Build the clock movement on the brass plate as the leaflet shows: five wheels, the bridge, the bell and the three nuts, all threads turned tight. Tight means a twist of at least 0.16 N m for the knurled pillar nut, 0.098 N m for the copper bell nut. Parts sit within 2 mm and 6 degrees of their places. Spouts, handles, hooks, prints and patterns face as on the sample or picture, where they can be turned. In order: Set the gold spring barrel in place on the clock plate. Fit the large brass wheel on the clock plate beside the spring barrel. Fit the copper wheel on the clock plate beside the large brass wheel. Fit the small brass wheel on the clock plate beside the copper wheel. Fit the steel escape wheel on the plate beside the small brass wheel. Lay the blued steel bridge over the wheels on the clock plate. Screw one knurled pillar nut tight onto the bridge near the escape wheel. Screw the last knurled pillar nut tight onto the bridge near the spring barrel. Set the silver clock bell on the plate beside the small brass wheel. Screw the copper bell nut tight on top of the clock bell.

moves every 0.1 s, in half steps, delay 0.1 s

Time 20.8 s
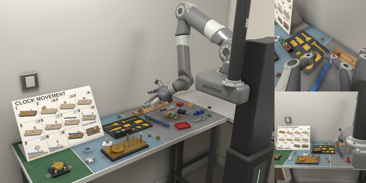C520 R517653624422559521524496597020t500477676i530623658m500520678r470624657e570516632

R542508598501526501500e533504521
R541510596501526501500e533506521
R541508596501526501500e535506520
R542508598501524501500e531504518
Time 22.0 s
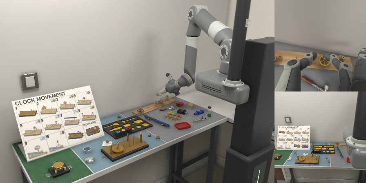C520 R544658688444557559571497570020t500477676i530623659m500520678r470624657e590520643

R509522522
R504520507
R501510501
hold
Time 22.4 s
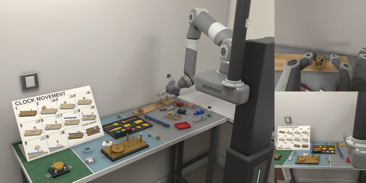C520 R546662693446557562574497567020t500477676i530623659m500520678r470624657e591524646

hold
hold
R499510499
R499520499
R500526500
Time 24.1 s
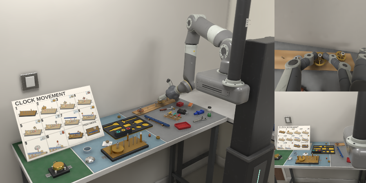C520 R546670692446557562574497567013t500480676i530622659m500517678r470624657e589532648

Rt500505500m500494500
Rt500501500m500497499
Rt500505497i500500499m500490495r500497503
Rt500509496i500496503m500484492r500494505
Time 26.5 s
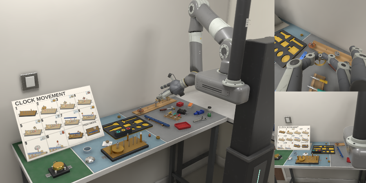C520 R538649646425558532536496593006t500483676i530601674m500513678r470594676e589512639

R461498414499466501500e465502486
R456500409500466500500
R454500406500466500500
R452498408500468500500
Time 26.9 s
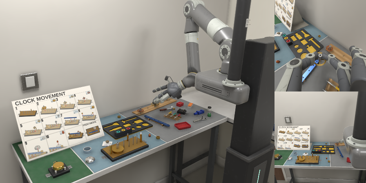C520 R529649626419557512512496599006t500483676i530601674m500513678r470594676e582512636

R454498409500468500500e450500473
R454500406499468501500e443500468
R452500405497468500500e449500466
R452498408499468499500e455496463
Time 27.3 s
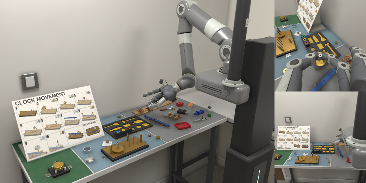C520 R518649605418557492488497599006t500483676i530601674m500513678r470594676e571513631

R454498409500468500500e453496462
R452498408500468500500e452498457
R452500408500468500500e453496456
R452498408500468500500e456496453
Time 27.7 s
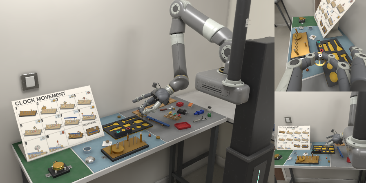C520 R508649584423557473464497593006t500483676i530601674m500513678r470594676e561512622

R452498408500468500500e458496452
R452498408500468500500e459496450
R452498408500468500500e462498451
R452498408500468500500e464500449
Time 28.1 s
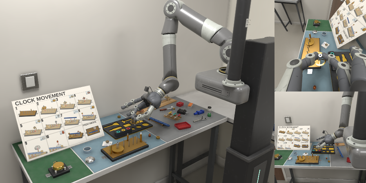C520 R497649563432557455443497582006t500483676i530601674m500513678r470594676e551512612

R454498409500470500500e465502451
R455498414500470500500e468504454
R462500426500474500500
R471502445500480500500
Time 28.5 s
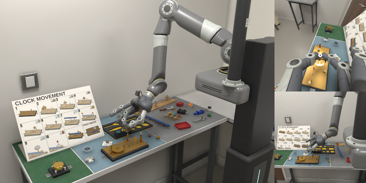C520 R487648543444557440425497566006t500483676i530601674m500513678r470594676e543512601

R485512470500490500500
R495520488
R499516499500500500500
R500504500
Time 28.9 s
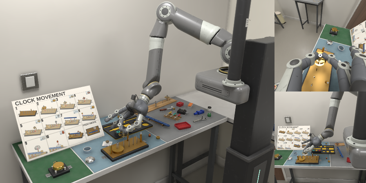C520 R485652537448557436421497561006t500483676i530601674m500513678r470594676e539516598

hold
hold
R500504500
R499510499
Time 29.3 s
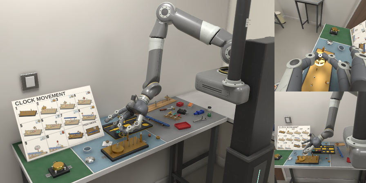C520 R485652537448557436421497561006t500483676i530601674m500513678r470594676e539516598

R499512499501500501500
R500512500
R501514501
R501520501
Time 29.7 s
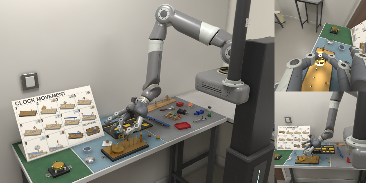C520 R484655537448557437421496561006t500483676i530601674m500513678r470594676e538519598

R500532500e487532501
R500542500e483540499
R500542500e484542501
R501538501e487538501
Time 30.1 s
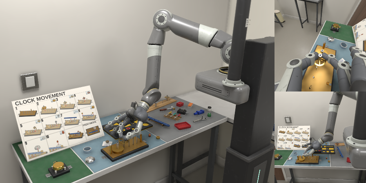C520 R484662537448557437421496561006t500483676i530601674m500513678r470594676e535525598

R501528501
R501518499
hold
hold
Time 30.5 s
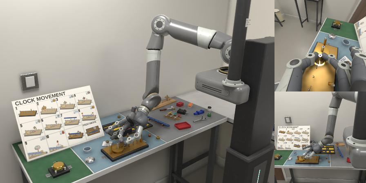C520 R484668537448557437421496561006t500483676i530601674m500513678r470594676e533531599

R500500500
R500500500
Rt500508497i500499500m500487495
Rt500503499m500496498
Rt500499500i500501500m500501500
Rt500498500i500501500m500502500
Rt500496500m500503500
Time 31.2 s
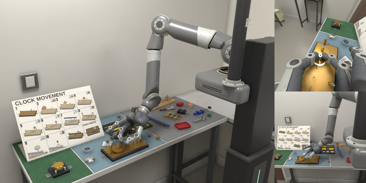C520 R484668537448557437421496561008t500483676i530600674m500515678r470594676e533531599

Rt500496500m500503500
Ri500501499m500504500r500502499
Ri500511493r500513493
Ri500517488r500517491
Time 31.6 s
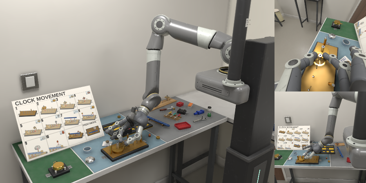C520 R484668537448557437421496561015t500479676i530601674m500518678r470594676e533531599

Ri500518487r500521487
R500498500i500514490r500517489
R500484500i500509493r500514490
R501468501t500499500i500505496m500501500r500508494
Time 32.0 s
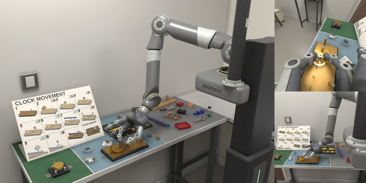C520 R484667537448557437421496561018t500478676i530619662m500520678r470615664e533531598

R500454508r500505496
R502452517500504500500i500502498
R503464538500514500500e522464512
R506480560497526500500i500501499e522480523
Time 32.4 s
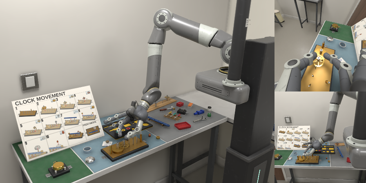C520 R484660538447557437421496562019t500478676i530623658m500520678r470624658e537523599

R506490577497534500500
R506492585500536500500
R505492588500536500500
R505492588500536500500e524492529
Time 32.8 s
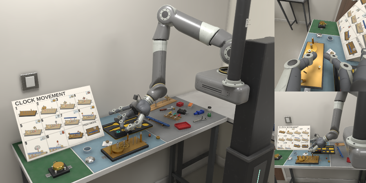C520 R485655555434557451438496579020t500477676i530625657m500521678r470625657e542519606

R504492586500536500500
R503492588501536501500
R505494588500536500500
R507494587500536500500e520494522
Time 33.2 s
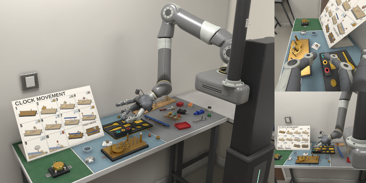C520 R486654575423557471462496592020t500477676i530625657m500521678r470625657e548517613

R508494585500536500500e518496516
R513498584500538500500
R518502584501538501500
R524504581501536501500
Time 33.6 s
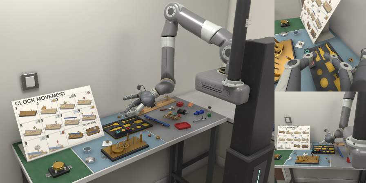C520 R488653594419558493489497599020t500477676i530625657m500521678r470625657e553516618

R530508582500536500500e515510522
R531510580500536500500
R531510580500536500500
R530510582500538500500
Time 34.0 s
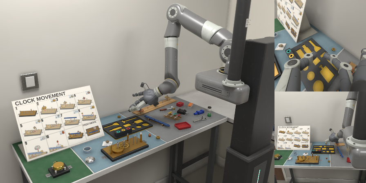C520 R493654611419557512513497599020t500477676i530625657m500521678r470625657e557518623

R531510583500538500500e511512517
R531510580503536500500e508512514
R531510580503536500500e511512515
R530510579500536500500e509510513
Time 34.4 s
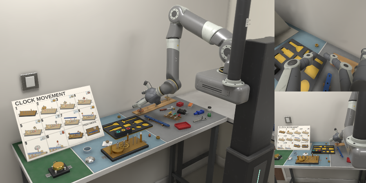C520 R501656632427557537542497590020t500477676i530625657m500521678r470625657e560521627

R525508567500532500500
R519510550500526500500
R510518529
R504524513
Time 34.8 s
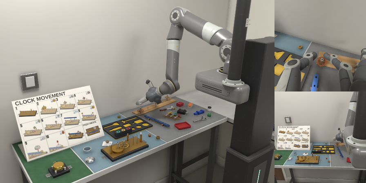C520 R507659647437557553563497578020t500477676i530625657m500521678r470625657e562523630

R501516504
R500504500
hold
hold
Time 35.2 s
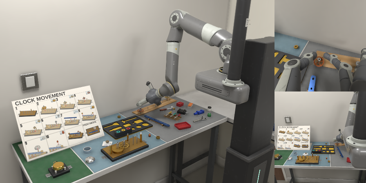C520 R507662649438557553564497577020t500477676i530625657m500521678r470625657e562526631

R501512499500502500500
R501522499
R500526500
R500524500
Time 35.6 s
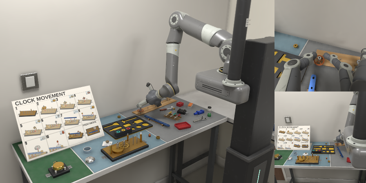C520 R507664648438557554564497577020t500477676i530625657m500521678r470625657e561529632

R500522500
R501520499
R500514500
hold
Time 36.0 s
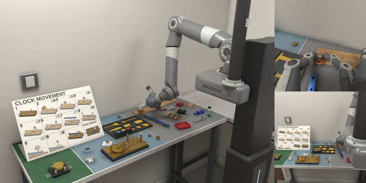C520 R507669648438557554564497577020t500477676i530625657m500521678r470625657e560534633

R500502500
Rt500504500m500495500
Rt500505500m500494500
hold
Rt500505500m500494499
